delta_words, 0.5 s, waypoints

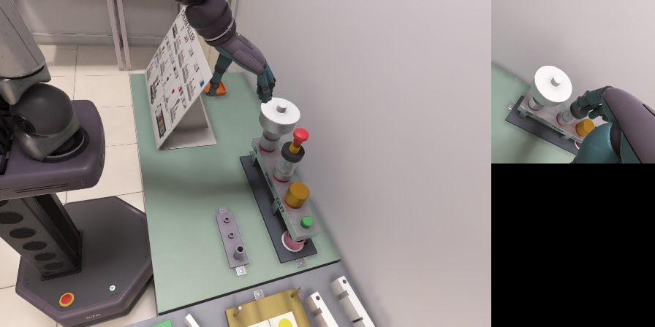R 49 343 491, 1 100 0, 97 -1 24, 91, tips 15 -7 124, 21 100 125, 4 100 125, -12 100 122, -28 100 105. Base. Camera 1476, 15 75 64, 98 -19 0

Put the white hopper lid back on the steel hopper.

R left 16 near 2 tipaway 0 close 1t500500500i500499500m499500501r500500500l500501500 B500499500
